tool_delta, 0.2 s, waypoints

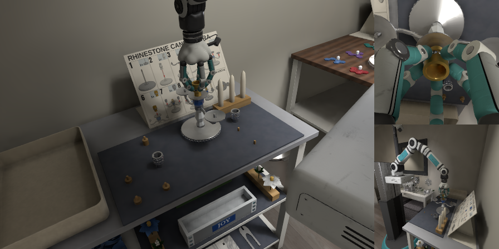R -7 392 761, 0 100 0, -27 0 -96, 31, tips 0 -23 147, 21 -7 146, 13 18 146, -14 19 146, -23 -8 147. Base. Camera 1437, -6 59 81, 99 10 0

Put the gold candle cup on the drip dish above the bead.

R500500501500500506485t500506498i493503497m491491495r507493496l511503495 B500500500
